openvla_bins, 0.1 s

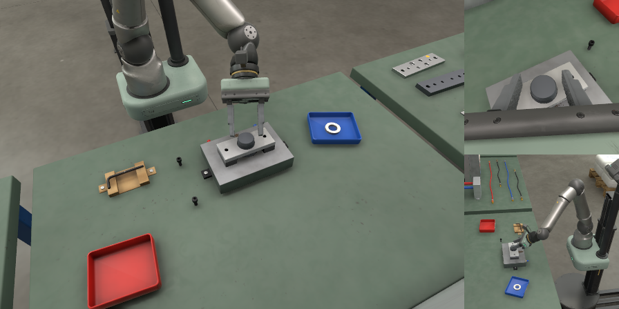R 33 -55 657, 3 100 -6, -100 3 3, 56. Camera 1443, -4 -63 -77

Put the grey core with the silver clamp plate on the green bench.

128 131 132 128 128 128 129
